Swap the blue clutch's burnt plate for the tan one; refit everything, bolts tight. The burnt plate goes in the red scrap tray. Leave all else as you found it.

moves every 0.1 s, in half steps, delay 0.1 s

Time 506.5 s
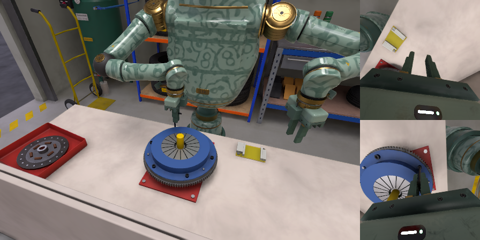C537 R501628420500600500541500591006e432574442 L596610371500600500518500402030e659553407

hold
hold
R498500501500522500500e501504502
R497502499500538500500
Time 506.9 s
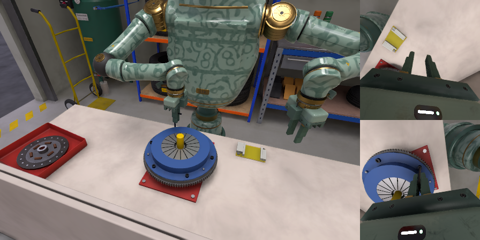C537 R501628420500600500545500589006e432574442 L596610371500600500518500402030e659553407

R500502500500530500500
hold
hold
R499498503502482499500
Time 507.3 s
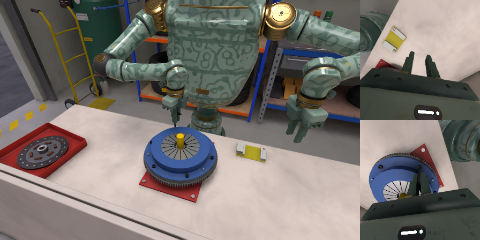C537 R501628420499600499560501580007e432574441 L596610371500600500518500402030e659553407

R502496504502464499500
R502492504502466499500
R501484502500474500500
R500470500500486500500
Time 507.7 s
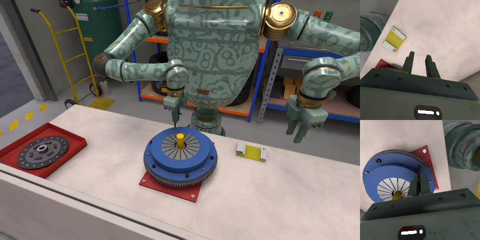C537 R501627420500600500544500590005e432574441 L596610371500600500518500402030e659553407

R496458495500494500500
R474460472500492500500e486474498
R452470447500486500500e477482512
R436486430502484499500e476490520
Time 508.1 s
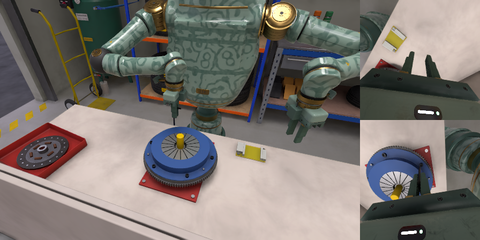C537 R499620418500600500536500593005e430569440 L596610371500600500518500402030e659553407

R432496425500482500500e482496519
R443502440498486501500e489502516
R460502459498490501500
R479500479
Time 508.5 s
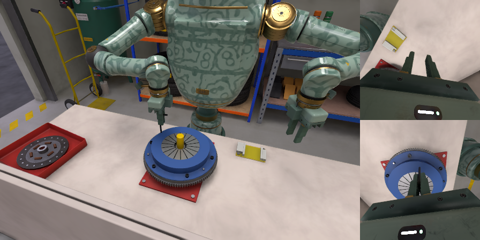C537 R487618403500600501525499597005e426568443 L596610371500600500518500402030e659553407

hold
R500500500
hold
hold
hold
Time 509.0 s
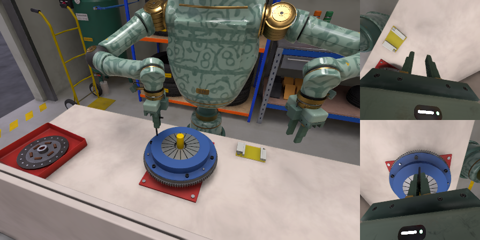C537 R484618400500600500523500597005e426568444 L596610371500600500518500402030e659553407

R479502498513500499500
R462508493524500496500
R464528492527500492500
R477546493524500494500
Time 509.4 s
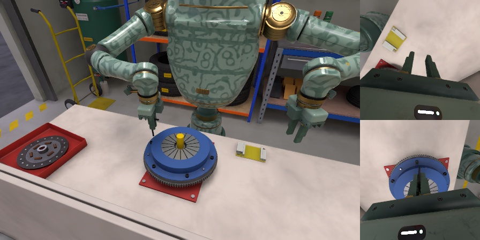C537 R479620399502599512522488597005e425567444 L596610371500600500518500402030e659553407

R489540496514500496500
R497522497
R498510496
R497504493496500502500
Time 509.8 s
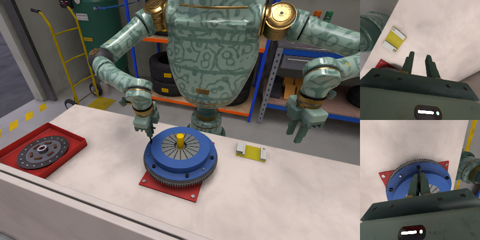C537 R477627398505598521522479595005e428570443 L596610371500600500518500402030e659553407

R497502497487500506500
R501502506475500509500
R500502511471500509500
R501504513475502507500e485520535
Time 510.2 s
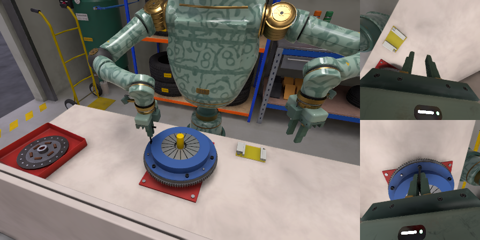C537 R477627399502600510522490597005e426571445 L596610371500600500518500402030e659553407

R501504506485518505500
R499504503495536502500
R497506499500544500500
R497506499500546500500
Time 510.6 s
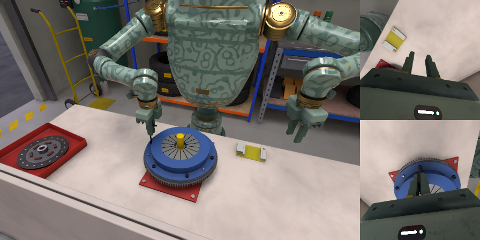C537 R478627400500600500538500592005e424572449 L596610371500600500518500402030e659553407

R497506499498548501500
R497506499498544501500
R497506499500528500500
hold
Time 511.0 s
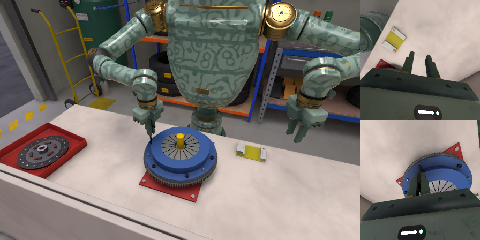C537 R477627399500600500565500576005e424571449 L596610371500600500518500402030e659553407

hold
hold
R498506501498520501500
R498506501498538501500
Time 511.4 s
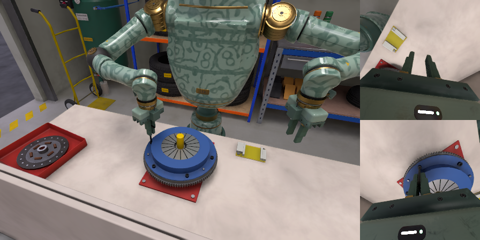C537 R477627399500600501568500574005e424571449 L596610371500600500518500402030e659553407

R497506499498546501500
R497506499500546500500
R497504499500546500500
R497504499498544501500
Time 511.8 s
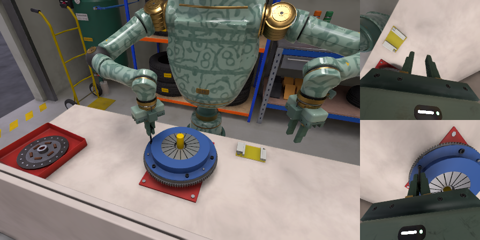C537 R477627399500600501588500548005e424570448 L596610371500600500518500402030e659553407

R498504501498528501500
hold
R500500500500502500500
hold
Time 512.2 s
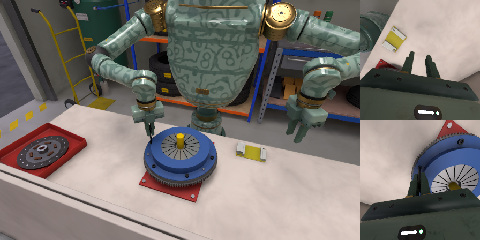C537 R477627399500600500594500533005e423570448 L596610371500600500518500402030e659553407

R500500500500504500500
R498500501498520501500
R498502501498534501500
R498502501500528500500
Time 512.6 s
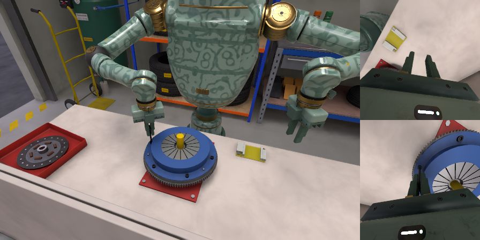C537 R477627399500600500597500525005e423569448 L596610371500600500518500402030e659553407

hold
hold
R498502501500522500500
R498502501498538501500
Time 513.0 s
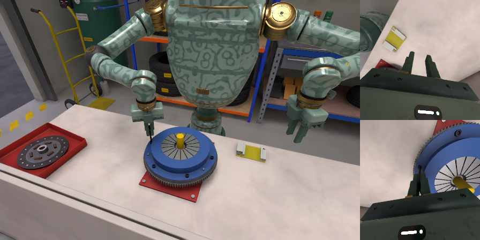C537 R476628399500600501599500515006e423569448 L596610371500600500518500402030e659553407

R498502501500530500500
hold
hold
R501498502499490498500 L478496505501504506500
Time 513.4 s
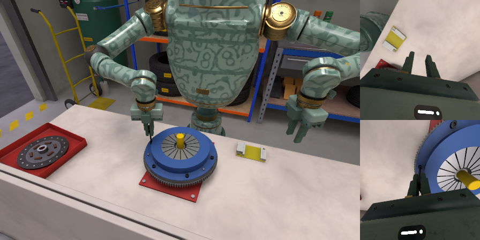C537 R476628399499600500600501500006e423568448 L596610371500600500518500402030e659553407

R503496501499476498500e502508504 L449494509503510512500
R503492501500474500500 L421490514506516519500
R500486500500478500500 L399486519507520525500
R500472500500486500500 L388484519507524530500
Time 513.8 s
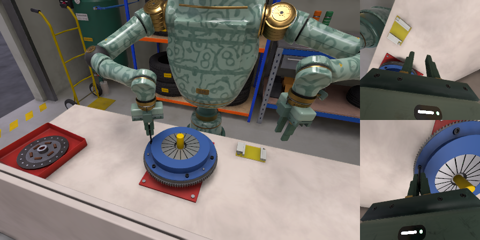C537 R476627399500600500599500515005e423569448 L583609373490599504509505401030e656556403

R504454500499496498500 L384484521507524530500
R523436492496508486500 L383484522505524531500
R541424484493516475500 L383482522504524533500
R559428476490522463500 L384482521502522534500e436554478
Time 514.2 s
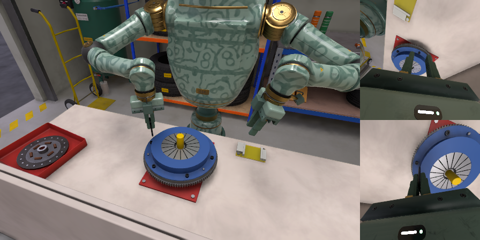C537 R479616398506600498599494515005e422565447 L559605377469594511490509401030e645565395

R571438473489526455500 L384482521499522533500e431556483
R577452470489528450500 L386484520499520533500e429554488
R577466470491526449500 L393484519499518531500e431548493
R577480470492526449500 L415486516499514527500e445538498
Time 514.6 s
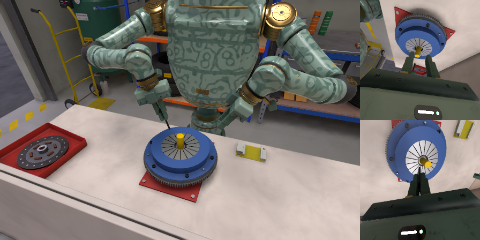C537 R494604392536593488593464498005e421565448 L534601381450585518473505404030e630576390

R575488471495524450500 L441490511497510519500e461528500
R573492472497522449500 L472494506498506510500
R569494473498520451500e533566520 L492498501500502504500
R555500480500516461500e530558519
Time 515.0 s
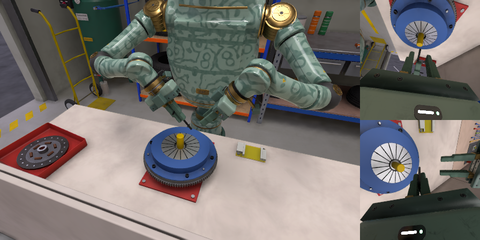C537 R510601386564574478572433484005e425575450 L524600383442579521466500406030e621582389

R538504487500512471500
R518504492500506485500
R505502498
hold
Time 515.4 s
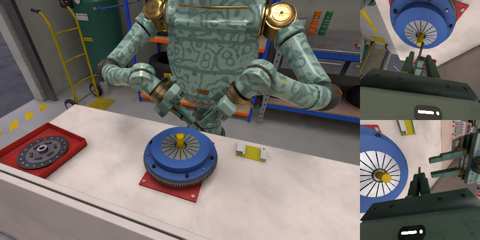C537 R517601384574562474558421479005e430584453 L524600383442579521466500406030e621582390

R501500502
hold
hold
L486514504500498500500
L475528507
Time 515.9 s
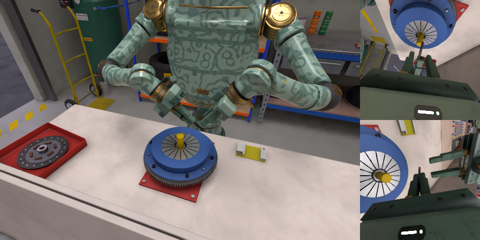C537 R517601384574562474558421479005e430584453 L523600383442579521467500406030e621582390

L471532509
L475528509498500501500
L487518506
L495506504498498501470
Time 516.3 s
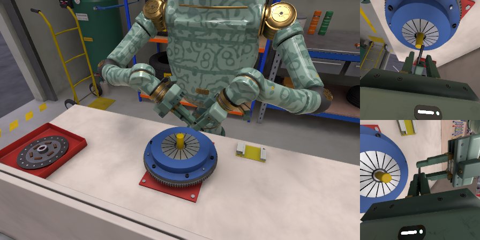C537 R517601384574562474558421479005e430584453 L518607384441579520467500406030e616586391

hold
L500498500500500500500
hold
R500500500500500500524
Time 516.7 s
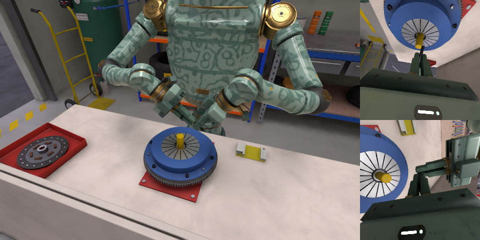C537 R517601384574562474558421479005e430584453 L517607385441578520468499405006e616587392

R501500502
hold
hold
R496496502
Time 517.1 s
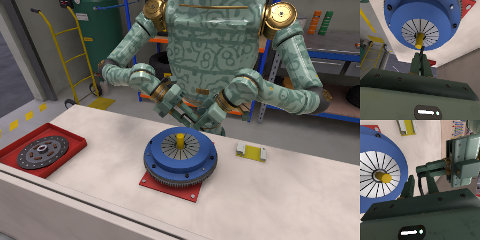C537 R517601384574562474558421479029e430584453 L518607385441579520468499405006e616587392

R482484508
R463468514
R437452526499500503500 L501500502
R417448535499496507500 L503502503499500498500
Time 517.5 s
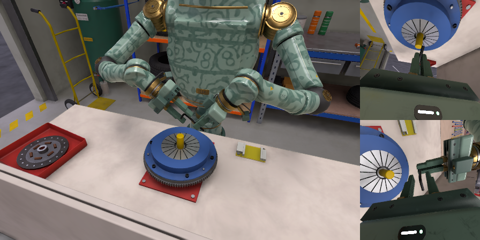C537 R511597386574562474558421480029e427582455 L518607384441578520468499405006e616587392

R403474548492486521500 L522514505496502495500
R395506558488476536500 L546528510492506488500
R393524565486470543500 L575548515487510482500
R391528566489466544500 L594562519485512476500e563496529
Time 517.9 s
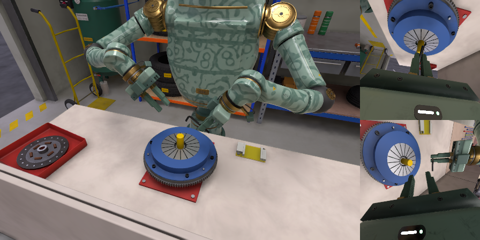C537 R490593396564573476574433492029e415571465 L524611386446583518465497406006e620587393

R391530566492464545500e472464561 L605568523484514474500e569496537
R391530564494462544500 L608568522484514474500
R390532567496460545500 L608568522485514472500
R387530566498458545500 L608568522485514472500
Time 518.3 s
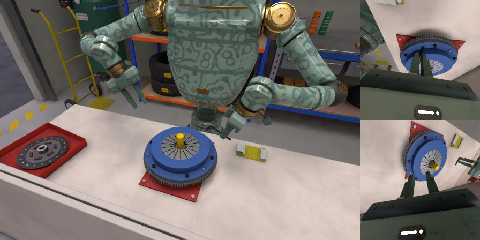C537 R467600409544588484589459518029e408563479 L546626391464593512455494411006e634585400

R388530568502458543500 L606568523485516472500
R390530567503458540500 L606568521488516473500
R390528567506456539500 L606568521490514472500
R394524563508458538500 L601566521490514474500
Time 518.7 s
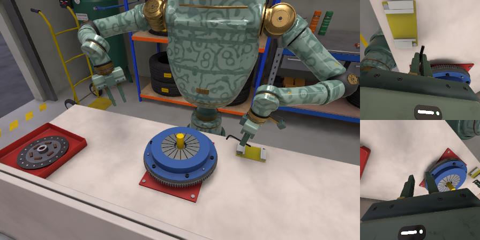C537 R443606422519598493588486546029e405555492 L569640395484599505444496417006e647581408

R414520552509466531500 L582560516490512478500
R438514537508476523500 L558550511493508484500
R467508519506486513500 L531542506496504491500
R488504508 L512532501498502496500
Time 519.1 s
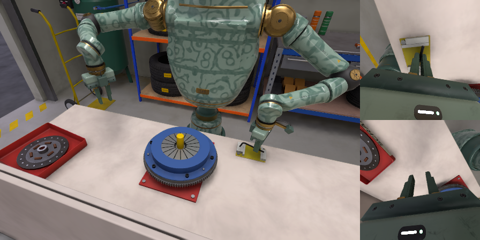C537 R427610431501600500577500564029e405549500 L584653399499600500438500422006e653578414

L504518500
L501506502500500500520
hold
hold
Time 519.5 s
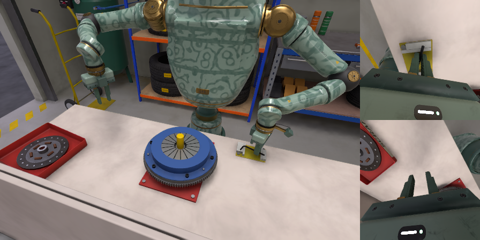C537 R426610432500600501576500565029e405549501 L585656399500600500437500422021e653580416

hold
L503496501
L503478501
L504454498500498500500
L507428486500488500500
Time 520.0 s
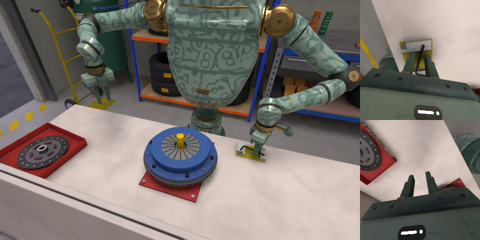C537 R426610432500600501576500565029e405549501 L585655399500600500437500422025e653579415

L511412471502474499500
L516408453502458499500
L521412440500446500500
L523414433500440500500
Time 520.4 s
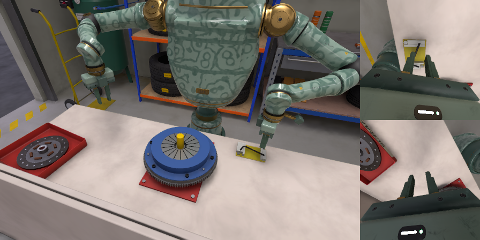C537 R426610432500600501576500565029e405549501 L587638393500600500452500412026e657569411

L524416432500440500500
L523418435500442500500
L523422439500444500500
L518438452500456500500
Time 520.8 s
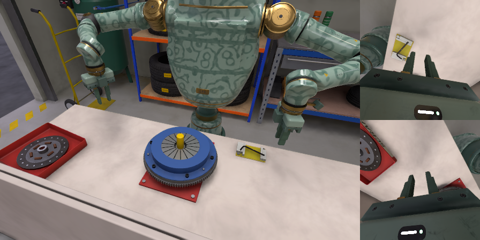C537 R426610432500600501576500565029e405549501 L593620379500600500494500400026e659558408

L514456467500470500500
L508478483498484501500
L502492495
L500500500500500500500
